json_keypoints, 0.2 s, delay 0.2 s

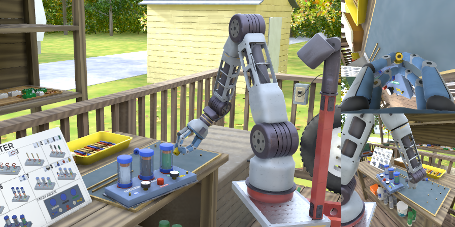R 553 -385 96, 67 3 -74, -73 -9 -67, 9, tips 19 -10 146, 18 15 146, -18 5 145, -18 -5 145. Base. Camera 914 1265 670, -18 -95 -24, -98 18 1
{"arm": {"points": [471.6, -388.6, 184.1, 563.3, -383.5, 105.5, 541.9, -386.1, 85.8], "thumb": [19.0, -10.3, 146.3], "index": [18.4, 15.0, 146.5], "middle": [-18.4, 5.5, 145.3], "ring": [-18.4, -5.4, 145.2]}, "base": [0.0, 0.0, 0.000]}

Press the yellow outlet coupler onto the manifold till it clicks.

{"arm": {"points": [473.7, -359.2, 198.3, 555.4, -337.7, 112.6, 544.3, -349.9, 101.2], "thumb": [18.9, 0.6, 141.7], "index": [18.4, -4.9, 137.5], "middle": [-18.4, -9.6, 137.2], "ring": [-18.4, 9.5, 138.0]}, "base": [0.1, 0.1, 0.000]}
